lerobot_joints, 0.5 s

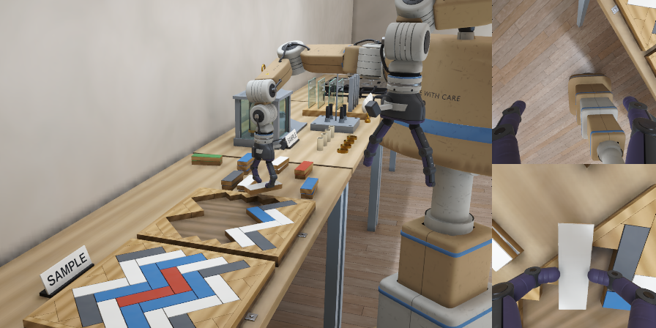R joints 96 81 -119 108 -66 -7 29, 266 -501 67, 0 -1 -100, 7 100 -1, 32, tips 0 -25 130, 0 24 131. L joints 131 7 -124 77 -72 45 -115, 442 167 330, 0 0 -100, 0 -100 0, 126, tips 0 75 146, 0 -74 147. Torso joints 570. Base. Camera 1218 794 638, -54 -79 -30, -82 57 -1
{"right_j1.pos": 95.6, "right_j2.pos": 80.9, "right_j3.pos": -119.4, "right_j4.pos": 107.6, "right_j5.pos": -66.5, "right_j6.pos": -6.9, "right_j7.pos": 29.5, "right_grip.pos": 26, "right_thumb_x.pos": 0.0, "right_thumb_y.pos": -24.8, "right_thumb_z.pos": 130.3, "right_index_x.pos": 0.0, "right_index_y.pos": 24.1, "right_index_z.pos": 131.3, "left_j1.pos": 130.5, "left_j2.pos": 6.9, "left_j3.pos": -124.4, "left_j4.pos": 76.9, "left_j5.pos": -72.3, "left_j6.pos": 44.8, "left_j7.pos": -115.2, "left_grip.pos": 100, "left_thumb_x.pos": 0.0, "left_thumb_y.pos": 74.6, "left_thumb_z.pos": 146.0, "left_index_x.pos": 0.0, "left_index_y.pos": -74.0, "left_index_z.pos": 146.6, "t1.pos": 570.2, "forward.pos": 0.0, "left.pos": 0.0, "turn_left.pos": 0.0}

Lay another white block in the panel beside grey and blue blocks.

{"right_j1.pos": 91.0, "right_j2.pos": 69.4, "right_j3.pos": -117.9, "right_j4.pos": 103.2, "right_j5.pos": -63.1, "right_j6.pos": -5.9, "right_j7.pos": 42.4, "right_grip.pos": 14, "right_thumb_x.pos": 0.0, "right_thumb_y.pos": -15.8, "right_thumb_z.pos": 126.1, "right_index_x.pos": 0.0, "right_index_y.pos": 9.2, "right_index_z.pos": 124.9, "left_j1.pos": 130.6, "left_j2.pos": 7.0, "left_j3.pos": -124.2, "left_j4.pos": 77.2, "left_j5.pos": -72.4, "left_j6.pos": 44.7, "left_j7.pos": -115.0, "left_grip.pos": 100, "left_thumb_x.pos": 0.0, "left_thumb_y.pos": 74.6, "left_thumb_z.pos": 146.0, "left_index_x.pos": 0.0, "left_index_y.pos": -74.0, "left_index_z.pos": 146.6, "t1.pos": 570.2, "forward.pos": -0.1, "left.pos": 0.0, "turn_left.pos": 0.0}
